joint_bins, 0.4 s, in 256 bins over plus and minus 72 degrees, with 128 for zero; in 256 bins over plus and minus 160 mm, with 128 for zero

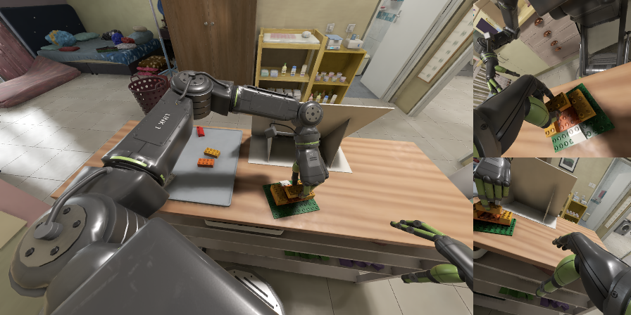R joints -13 57 12 132 -110 53 -166, 392 -242 71, 15 39 -91, 91 31 28, 96, tips 15 -12 123, 21 106 124, 4 106 125, -13 107 122, -28 104 102. L joints 98 24 -105 86 136 -72 -85, 413 29 83, 1 0 -100, 71 70 1, 14, tips 15 -27 124, 15 -68 125, 7 -45 63, -10 -42 56, -22 -42 51. Torso joints 340. Base. Head 33 47. Camera 88 42 508, 57 38 -73, 55 -84 0

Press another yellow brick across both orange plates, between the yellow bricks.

128 128 128 128 128 128 128 255 128 128 128 128 128 128 128 128 128 128 128 128 128 128 128 127 127 128 127 127 128 127 0 128 128 128 128 128 128 128 128 128 128 128 128 128 128 128 128 128 128 128 128 128
